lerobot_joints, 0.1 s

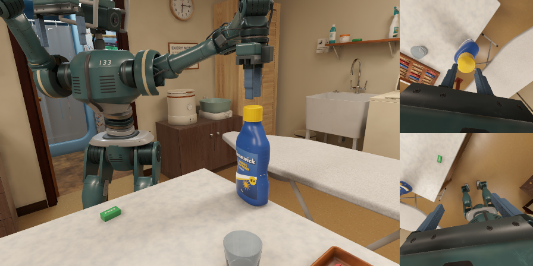R joints 146 -1 -104 70 -33 99 -112, 347 64 457, 0 0 -100, 0 -100 0, 110. L joints -16 110 21 70 107 -100 -126, 384 596 301, 0 0 -100, -91 41 0, 40. Torso joints 434. Camera 1045 557 382, -95 -15 -27, -14 99 -4
{"right_j1.pos": 146.1, "right_j2.pos": -0.7, "right_j3.pos": -103.7, "right_j4.pos": 70.1, "right_j5.pos": -33.1, "right_j6.pos": 98.5, "right_j7.pos": -111.9, "right_grip.pos": 100, "left_j1.pos": -16.3, "left_j2.pos": 110.3, "left_j3.pos": 20.8, "left_j4.pos": 70.4, "left_j5.pos": 107.2, "left_j6.pos": -99.8, "left_j7.pos": -126.0, "left_grip.pos": 36, "t1.pos": 434.2}

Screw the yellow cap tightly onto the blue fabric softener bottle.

{"right_j1.pos": 146.0, "right_j2.pos": -0.8, "right_j3.pos": -103.8, "right_j4.pos": 70.2, "right_j5.pos": -33.1, "right_j6.pos": 98.4, "right_j7.pos": -111.9, "right_grip.pos": 100, "left_j1.pos": -17.0, "left_j2.pos": 113.6, "left_j3.pos": 22.3, "left_j4.pos": 66.4, "left_j5.pos": 109.4, "left_j6.pos": -102.5, "left_j7.pos": -128.3, "left_grip.pos": 68, "t1.pos": 434.7}
